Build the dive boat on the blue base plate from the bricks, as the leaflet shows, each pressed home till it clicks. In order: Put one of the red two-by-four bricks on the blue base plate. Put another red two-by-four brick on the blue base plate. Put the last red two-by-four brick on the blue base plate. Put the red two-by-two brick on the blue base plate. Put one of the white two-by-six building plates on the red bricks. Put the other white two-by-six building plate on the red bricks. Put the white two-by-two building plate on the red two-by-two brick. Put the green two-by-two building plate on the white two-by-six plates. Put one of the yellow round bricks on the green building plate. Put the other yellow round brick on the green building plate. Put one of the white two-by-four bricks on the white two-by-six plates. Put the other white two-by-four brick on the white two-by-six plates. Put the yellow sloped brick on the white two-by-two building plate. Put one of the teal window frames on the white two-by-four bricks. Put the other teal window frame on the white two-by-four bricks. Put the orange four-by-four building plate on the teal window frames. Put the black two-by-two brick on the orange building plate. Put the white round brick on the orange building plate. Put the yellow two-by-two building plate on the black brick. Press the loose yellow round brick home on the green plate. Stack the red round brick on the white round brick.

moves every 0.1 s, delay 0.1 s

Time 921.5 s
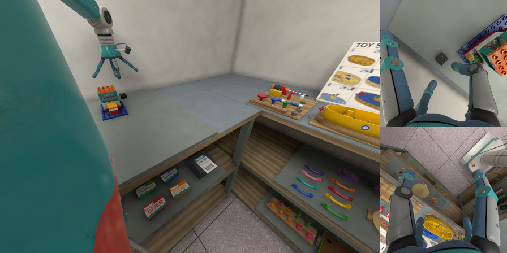C534 R631493215499600500438500578126t500427623i572500623m500572623r428500623e614462148 L413537409500600500561500420042t500528623i596500608m500472623r407500612e412456342 E552534

hold
Lr498500498
Lt500505500m500495500
Lt500513500m500487500r498500498
L500499499t500519500m500481500r498500498
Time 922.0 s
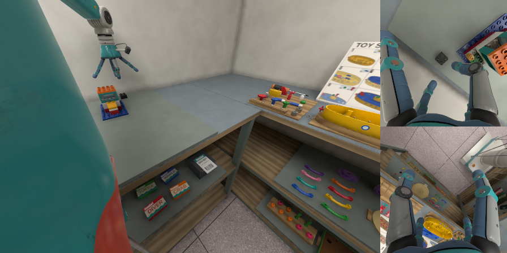C534 R631493215499600500438500578126t500427623i572500623m500572623r428500623e614462148 L413537410500600499560500420051t500533623i596500608m500468623r409500613e412456342 E552534

Lm500484500
hold
hold
Lr496500497
hold
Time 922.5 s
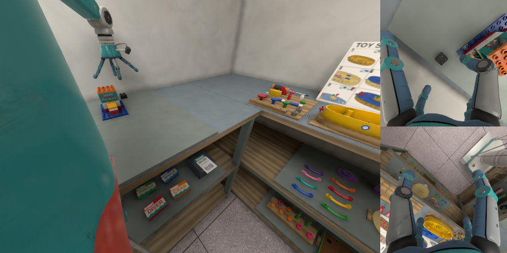C534 R631493215499600500438500578126t500427623i572500623m500572623r428500623e614462148 L413537409500600499561500420081t500547623i596500608m500452623r410500614e412456342 E552534

hold
L501499497r497500497
L503502494r497500497
L503510495r497500497
L502519497
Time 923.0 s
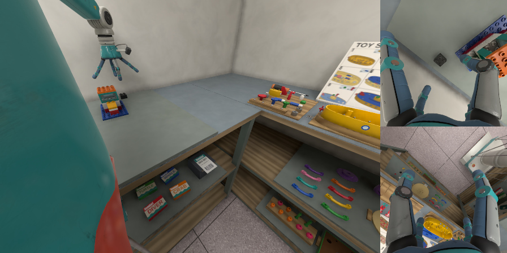C534 R631493215499600500438500578126t500427623i572500623m500572623r428500623e614462148 L414539408500600500561500420082t500548623i596500608m500452623r407500612e411456342 E552534

L501526498500501500500
L500529499
L499529500
L499529500501501500500
L499527500
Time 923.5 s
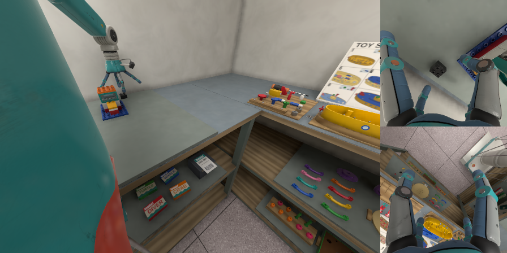C534 R631493215499600500438500578126t500427623i572500623m500572623r428500623e614462148 L414554407500600500560500420082t500548623i596500608m500452623r407500611e415464345 E552534

L500524499
L500517500
L500510500
L500504500
hold
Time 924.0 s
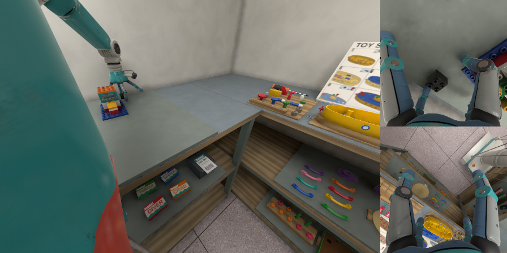C534 R631493215499600500438500578126t500427623i572500623m500572623r428500623e614462148 L414563407500600500559500420082t500548623i596500608m500452623r407500611e417470346 E552534

hold
Lt500496500m500504500
Lt500488500m500512500
Lt500488500m500512500
Lt500488500m500512500
Lt500488500m500512500
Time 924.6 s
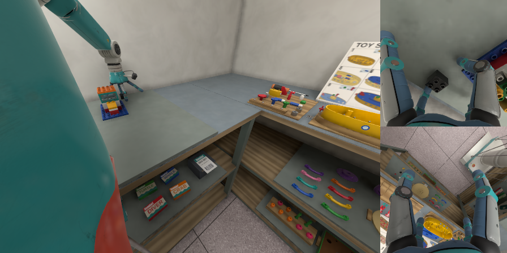C534 R631493215499600500438500578126t500427623i572500623m500572623r428500623e614462148 L414563407500600500559500420064t500538623i596500608m500460623r407500611e417470346 E552534

Lt500496500m500504500
Lt500493498i498500502m500510497r498500498
Lt500497500i499500500m500503500r497500497
Lt500496500m500504500
Lt500498500m500503500
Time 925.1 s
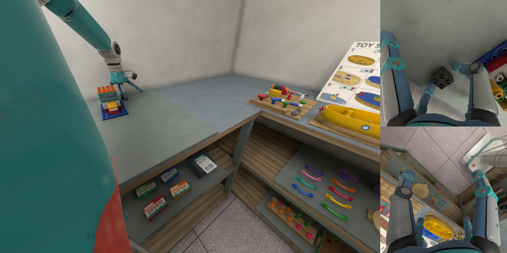C534 R631493215499600500438500578126t500427623i572500623m500572623r428500623e614462148 L414563407500600500559500420041t500527622i596500609m500473622r407500612e417470346 E552534

Lt500489496i499500500m500516494r499500499
Lt500498499i503500497m500503499r497500497
L499498499t500496499i503500497m500505499
L499495499t500500501i504500497m500501500r497500497
L499492500t500503501m500497501
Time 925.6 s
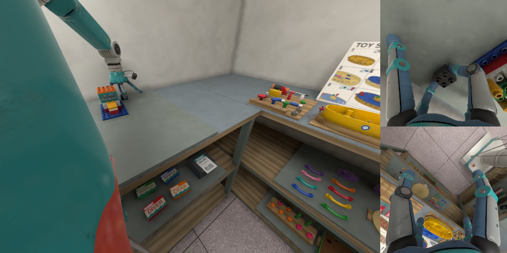C534 R631493215499600500438500578126t500427623i572500623m500572623r428500623e614462148 L414563407500600500559500420030t500522622i591500613m500479621r408500612e417469346 E552534

L500494500t500506501m500494502
Lt500506501i503500497m500493502
Li503500497
hold
Li502500498m500499500
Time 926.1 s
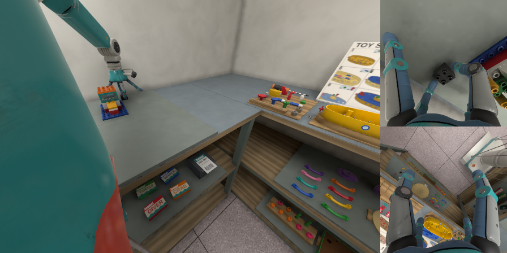C534 R631493215499600500438500578126t500427623i572500623m500572623r428500623e614462148 L414561407500600500559500420041t500528623i594500611m500473623r409500613e416468346 E552534

L499498500500504500500
L498498500500507500500t500496500i503500497m500504500r495500496
L498498499500505500500t500488500i503500497m500512500
Lt500492500m500508500
Lt500491496i502500498m500513495r499500499
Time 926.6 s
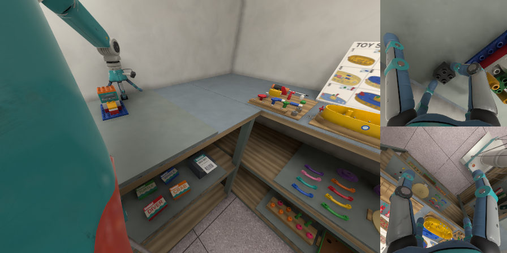C534 R631493215499600500438500578126t500427623i572500623m500572623r428500623e614462148 L414561407500600500554500416035t500524623i593500611m500475623r406500611e416468346 E552534

Lt500482490i500500499m500527484r502500502
Lt500472481i498500502m500538470r505500504
Lt500471480i496500503m500538469r505500504
Li496500503m500538471r505500504
L499498500t500472481i496500503r505500504
